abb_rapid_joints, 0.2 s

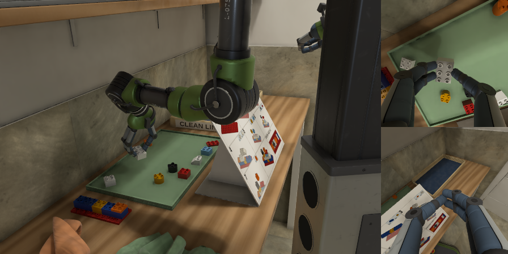R joints -2 -16 138 55 -80 67, 479 -86 371, 79 26 -56, 28 -96 -6, 0, tips 0 -4 145, 12 4 146, -12 5 146. L joints 50 -5 97 37 -92 70, 376 475 89, 14 19 -97, 55 -83 -8, 25, tips 0 21 144, 12 -21 147, -12 -22 146. Torso joints 832. Base. Camera -579 347 544, 93 -4 -38, -6 -100 -4
T_ROB_R: MoveAbsJ [-1.8,-16.3,138.2,54.8,-79.8,67.5], vmax, fine, tool0;
T_ROB_R: g_MoveTo 0.0;
T_ROB_R: Set_thumb [0.0,-4.0,144.6];
T_ROB_R: Set_index [11.5,4.4,146.2];
T_ROB_R: Set_middle [-11.5,5.1,146.0];
T_ROB_L: MoveAbsJ [50.1,-4.6,96.7,37.1,-91.7,69.8], vmax, fine, tool0;
T_ROB_L: g_MoveTo 25.3;
T_ROB_L: Set_thumb [0.0,20.9,144.2];
T_ROB_L: Set_index [11.5,-21.4,146.5];
T_ROB_L: Set_middle [-11.5,-21.8,146.3];
Set_torso [831.8];
Set_base [0.0,0.0,0.0];

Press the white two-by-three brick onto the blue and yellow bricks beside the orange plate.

T_ROB_R: MoveAbsJ [-1.9,-16.0,137.9,54.7,-79.7,67.6], vmax, fine, tool0;
T_ROB_R: Set_thumb [0.0,-2.8,144.2];
T_ROB_R: Set_index [11.5,4.0,146.1];
T_ROB_R: Set_middle [-11.5,3.7,145.8];
T_ROB_L: MoveAbsJ [62.9,-12.4,103.1,37.4,-85.6,63.0], vmax, fine, tool0;
T_ROB_L: g_MoveTo 10.4;
T_ROB_L: Set_thumb [0.0,-4.3,133.0];
T_ROB_L: Set_index [11.5,0.6,138.5];
T_ROB_L: Set_middle [-11.5,-0.8,138.3];
Set_base [-0.1,-0.1,0.0];
